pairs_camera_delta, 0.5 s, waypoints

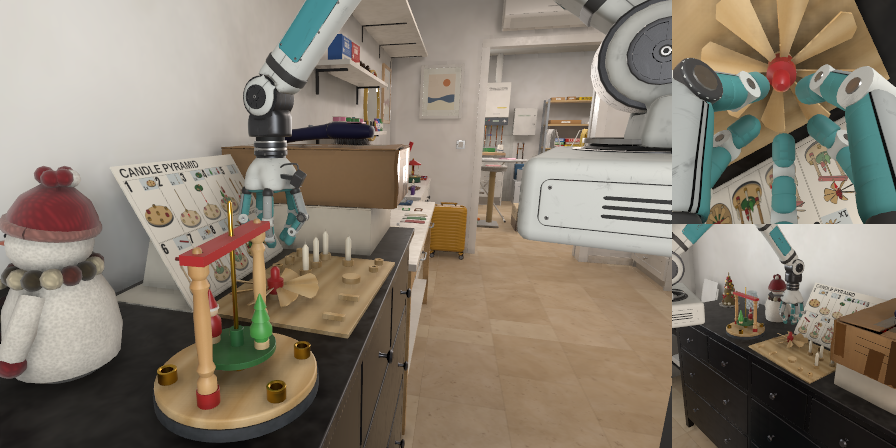R -117 24 790, 0 98 22, -95 -7 31, 38, tips 0 -30 147, 25 -8 147, 15 21 147, -15 20 147, -25 -8 147. Base. Camera 1291, 0 -98 -22

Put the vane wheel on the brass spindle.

position x=+0 y=+31 z=+11 rotation rx=+0.5 ry=+0.0 rz=+0.4 grip=-5 thumb thumb_x=+0 thumb_y=+4 thumb_z=+0 index index_x=-2 index_y=+0 index_z=+0 middle middle_x=-1 middle_y=-2 middle_z=+0 ring ring_x=+1 ring_y=-1 ring_z=+0 little little_x=+2 little_y=+0 little_z=+0
